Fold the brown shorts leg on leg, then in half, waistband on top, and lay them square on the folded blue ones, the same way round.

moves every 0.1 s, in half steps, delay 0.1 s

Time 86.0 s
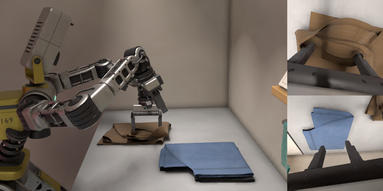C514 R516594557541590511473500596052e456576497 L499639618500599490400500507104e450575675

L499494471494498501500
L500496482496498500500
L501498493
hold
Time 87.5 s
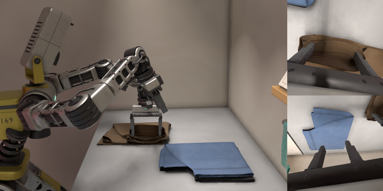C514 R516594557541590511473500596052e456576497 L499636605499599486400500505104e451573665

L500470496504500498500
L500466509506500499500
L500462518506500499500
L500462525506500499500
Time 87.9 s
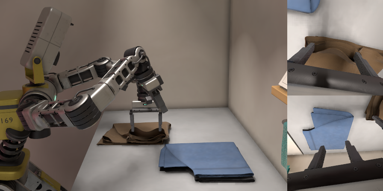C514 R516594557541590511473500596052e456576497 L499629605500599489400500506104e450570664

L500468530509500500500
L500478534509500500500
L502484542507500501500
L501488549506500499500
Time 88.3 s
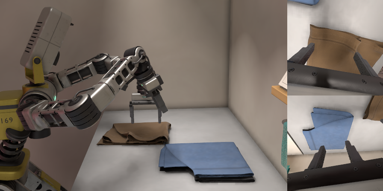C514 R516594557541590511473500596052e456576497 L499623612500600495400501506104e449566667

L501492558506500499500
L499494559507500501500
L500498538
hold
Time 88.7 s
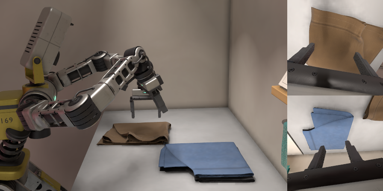C514 R516594557541590511473500596052e456576497 L499621624500600499400500505104e447565674

hold
hold
R498502505500502500516 L505500509502506499460
R495504512500504500500 L509498518504514498460
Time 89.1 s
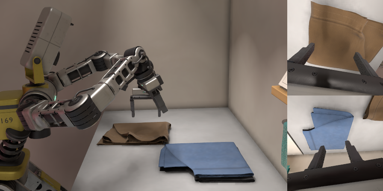C514 R515594557541590511474500597066e456576497 L499621625500600500400500507093e447565674

R494506514500504500500 L512498523504520495463
R494506514501504502500 L512498523504522495500
R493506517503504501500 L513498525505524497500
R493508522502504499500 L516498526505526497500
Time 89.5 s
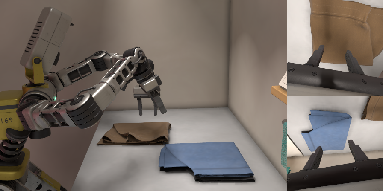C514 R514595560541591511477499597068e457576499 L502621630503600503403502523056e446565676

R494510523500506500500 L515498528504528495500
R492512524500506500500 L516498530506528495500
R491514527502506499500 L515498528506530495500
R494516528502506499500 L517498527507532496500
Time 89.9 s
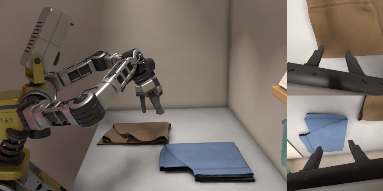C514 R512598566542590509481499598068e459576501 L505620636508599506410504544056e445565679

R495518530502506499500 L515498528507534496500
R494520532502506499500 L514498527506534495500e493494513
R494520532502506499500 L512498523506536495500
R495520534500506500500 L512498523508536494500
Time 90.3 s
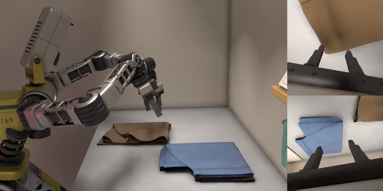C514 R511602572543590508486498599068e462576505 L509620642513599508425504566056e444565681

R495522534501506502500 L510500520508536494500
R496524536503506501500 L508500516506534495500
R496526536502506499500 L506502515503534494500
R497526538500506500500 L505504513503532494500
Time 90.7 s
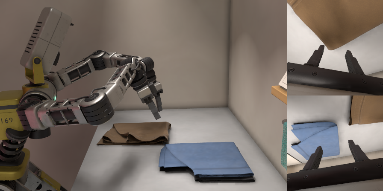C514 R510607580543590507491497600068e465577510 L510620646521598508446504584056e442566686

R497526538500506500500 L504504512503530492500
R499530537502506499500 L505508509503530492500
R500532538502504499500e514506527 L505510509503530492500
R500532538500504500500e514502531 L505512509501528493500
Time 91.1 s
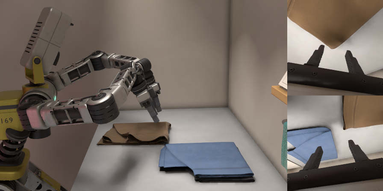C514 R510613588544590506495496600068e469579517 L511621648528596505466505594056e440567691

R500532538500504500500 L503514505501528493500
R502534538502504499500 L503514505501526493500
R502532535502504499500 L502514504501524493500
R501532533500504500500 L500514504501524493500
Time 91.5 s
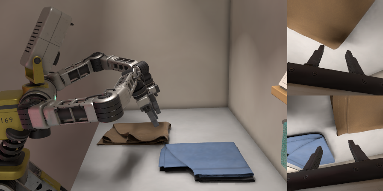C514 R510620596544590505498496600068e472581524 L512624649533594500486505599056e438570696

R501530531501504502500 L499514503502522495500
R501526529501504502500 L500512500502520495500
R500524527500504500500 L500512500502516495500
R501522524 L498510501501514497500
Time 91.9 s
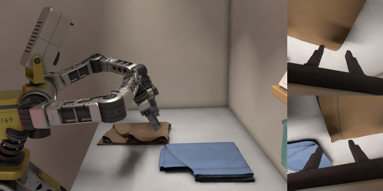C514 R510626603543590503501496600068e474584530 L512627649537593495501505600056e437572699

R500512513 L498506501
L500502500499504498500
R500500500502500499500
L500500500500500500500
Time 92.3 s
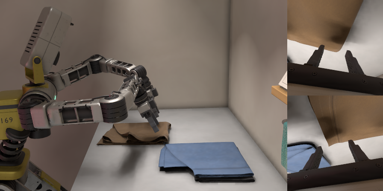C514 R510628605544590503502495600068e474584532 L512628649538592493506505600056e436573700

hold
hold
R500510500 L501510502
R500520500 L502520504498500501500
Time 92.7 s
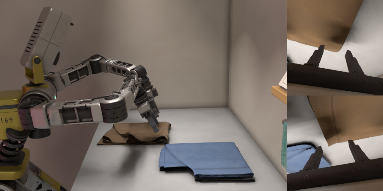C514 R510629605544590504502495600068e474585532 L512629649538592494506504600056e436573700

R502528499503498501500 L503528505
R502530499 L503532505498500501500
R502532499e499508494 L504534503496500502500
R502532499502498499500 L505534504e501512502
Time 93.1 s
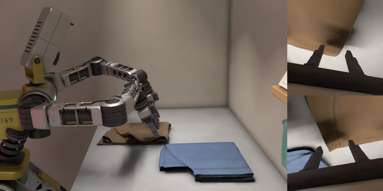C514 R511635605543590505501494600068e474588531 L512635650537593492506506600056e437577700

R502528499 L502528504497500499500
R500524500503500501500 L501520502497502499500
L501514502
R500504500
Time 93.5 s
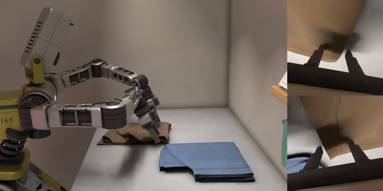C514 R511640605543590507500492600068e474590530 L513640651537593490506508599056e437579701

hold
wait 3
R500502500 L500502500
R501504502 L500506500
R501508502 L500510500
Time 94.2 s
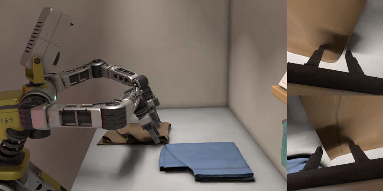C514 R511641605543590507500492600068e474590530 L513641651537593490506508599056e437579701

R500508500 L499510498
R500508500 L499508498
R500508500 L500508500
L500508500
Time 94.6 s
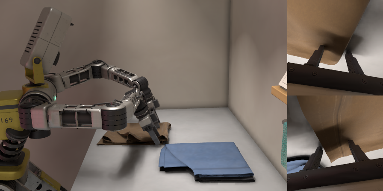C514 R511642605544590507500492600068e474591530 L513642651537592490506508599056e437580701

R500506500
R500506500
R500506500 L500508500
R500506500
hold
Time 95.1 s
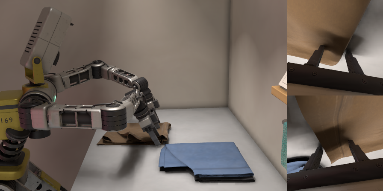C514 R511643605544590507500492600068e474591530 L513643651537592490506508599056e437580701

R500508500
L498510501
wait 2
R500508500498498501460 L499508498501500502460
R501508502498498501460 L499508498501500502460
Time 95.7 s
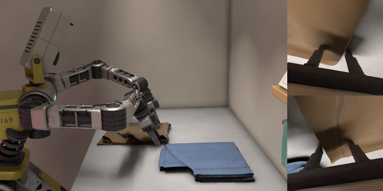C514 R511643605544589508500491600055e474592530 L513643650537592489507509599046e437580701

R501508502498500501490 L499510498503500501490
R501510502496502502490 L499512503504498503490
R501510506496502502490 L499510498504498503490
R501510506496500502490 L499510494503500501490
